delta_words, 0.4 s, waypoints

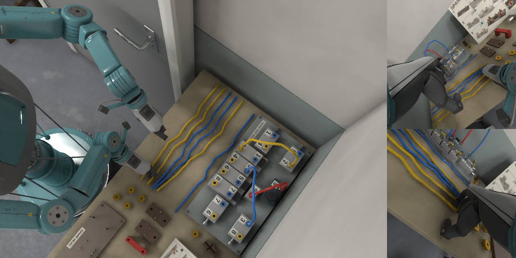R -196 1407 232, 0 100 0, 80 0 -60, 25, tips 16 19 107, 16 75 108, 7 44 74. L -141 1199 322, 0 100 0, -75 0 66, 35, tips 15 -12 111, 15 -82 112, 7 -44 74. Base. Camera 1406, -1 97 26, 100 1 0

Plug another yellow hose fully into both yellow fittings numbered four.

R left 1 down 4 cw 1 close 7t501507500i500498499m500500501 L left 1 tipnear 1 close 1t500499500i500500500m500500500 B501500500
